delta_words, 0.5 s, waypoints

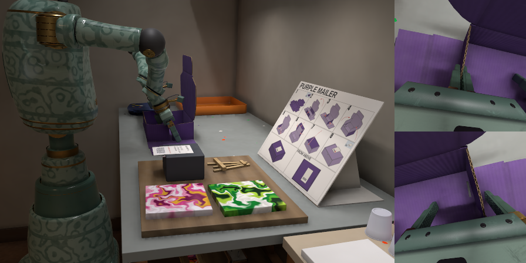R -88 399 1421, 40 91 9, 21 0 -98, 110. L -140 378 1635, 44 89 10, 19 1 -98, 4. Base. Camera 1237, 0 26 97, 100 -1 0

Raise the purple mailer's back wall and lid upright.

R right 1 down 9 near 1 tipaway 0 L right 18 down 29 away 3 tipright 2 close 1 B500500500
